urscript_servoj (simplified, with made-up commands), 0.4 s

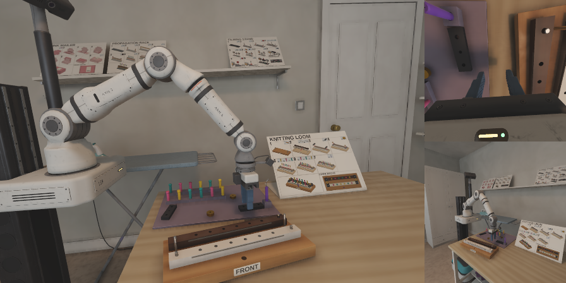R joints 4 59 83 -1 38 -12, 679 -46 76, 0 -1 -100, 15 -99 1, 41. Torso joints 604. Base. Camera 550 -695 406, 2 99 -15, 100 -3 -6
servoj([0.0714, 1.0281, 1.4504, -0.0153, 0.6616, -0.2086])
rq_move(159)
set_torso([0.604])
set_base([0.000, 0.000, 0.0000])

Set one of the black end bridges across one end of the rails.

servoj([-0.0453, 1.1258, 1.3015, -0.0091, 0.7114, -0.0654])
set_base([0.000, 0.000, -0.0001])
